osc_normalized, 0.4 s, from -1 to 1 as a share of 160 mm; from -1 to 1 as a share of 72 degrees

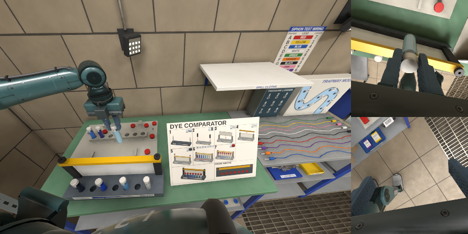R 201 -369 864, 33 1 -94, -2 -100 -1, 110. L 393 343 1090, 0 2 -100, 33 -94 -1, 24. Base. Head 15 40. Camera 111 22 1438, 74 20 -64, 26 -97 0

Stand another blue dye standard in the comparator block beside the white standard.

[0.000, 0.000, 0.000, 0.000, 0.000, 0.000, -1.00, -0.377, -0.427, -0.075, 0.003, 0.002, -0.010, 1.00, 0.000, 0.000, 0.000, 0.000, 0.000]
